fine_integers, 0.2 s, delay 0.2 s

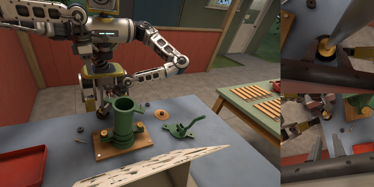R 278 -109 282, 0 8 -100, 100 -1 0, 26. L 279 -65 42, 5 -64 -76, -100 -8 0, 43. Base. Camera 846 -137 570, -73 36 -58, 37 92 11
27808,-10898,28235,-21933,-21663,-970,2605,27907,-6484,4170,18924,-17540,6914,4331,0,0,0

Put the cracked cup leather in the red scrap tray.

27892,-10873,27033,-21657,-21568,-1254,6605,27909,-6484,5670,18938,-17539,6922,3336,-2,-2,-1
